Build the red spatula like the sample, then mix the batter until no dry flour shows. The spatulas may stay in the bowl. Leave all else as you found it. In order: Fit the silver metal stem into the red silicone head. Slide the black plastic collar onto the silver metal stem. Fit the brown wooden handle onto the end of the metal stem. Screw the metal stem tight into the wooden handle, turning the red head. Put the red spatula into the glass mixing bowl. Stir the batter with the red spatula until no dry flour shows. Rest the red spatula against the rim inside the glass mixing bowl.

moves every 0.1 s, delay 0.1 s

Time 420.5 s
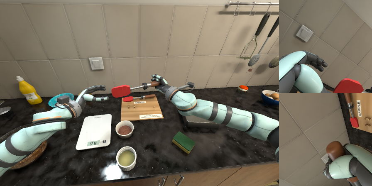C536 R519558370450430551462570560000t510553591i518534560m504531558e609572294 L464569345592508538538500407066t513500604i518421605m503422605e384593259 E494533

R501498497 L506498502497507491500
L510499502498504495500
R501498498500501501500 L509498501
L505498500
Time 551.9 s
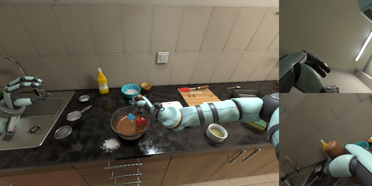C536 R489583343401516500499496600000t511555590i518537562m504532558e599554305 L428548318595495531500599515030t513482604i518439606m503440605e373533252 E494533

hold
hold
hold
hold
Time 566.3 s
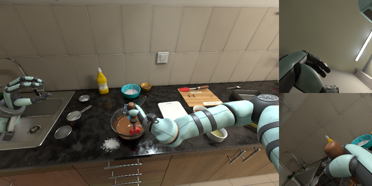C536 R483581329401512500500499600000t510555590i518537562m504532557e595556307 L428547318595495531500599515030t513482604i518439606m503440605e373533252 E494533

R513500532504500497500
R498503528503500500500
R484505520502500502500
R473503508501500503500
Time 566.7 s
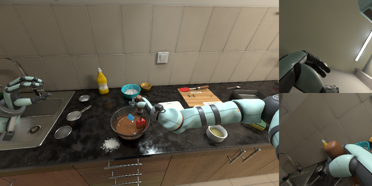C536 R488582342401515499498495600000t511555590i518537562m504532557e599556305 L428548318595495531500599515030t513482604i518439606m503440605e373533252 E494533

R465499497500500504500
R463496497500500504500
R466494498500500504500
R480494486499501503500
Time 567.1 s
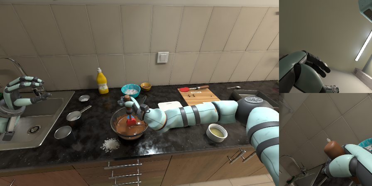C536 R474583344400509499498494600000t510555590i518537562m504532557e586562310 L428548318595495531500599515030t513482604i518439606m503440605e373533252 E494533

R496493472498501501500e498503500
R511495467497500499500
R523497469497500497500
R531499478498500496500
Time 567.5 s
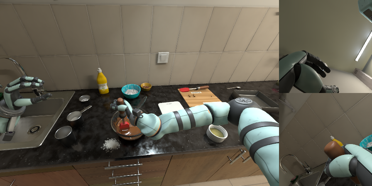C536 R470581334400507499499498600000t510555590i518537562m504532557e584563311 L429548318595495531500599515030t513482604i518439606m503440605e373533252 E494533

R535500489499500496500
R534501505501500495500
R530500518502500496500
R521499527503499497500
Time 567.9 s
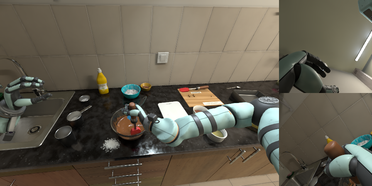C536 R484582330401513500500499600000t510555590i518537562m504532557e596558306 L428548319595495531500599515030t513482604i518439606m503440605e373533252 E494533

R512500530504499498500
R505499524
R502498515502501499500
R502498507
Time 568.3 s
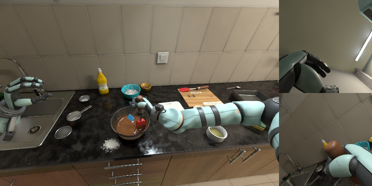C536 R489582342401515499498495600000t511555590i518537562m504532557e600557304 L428548319595495531500599514030t513482604i518439606m503440605e373533252 E494533

hold
hold
hold
hold
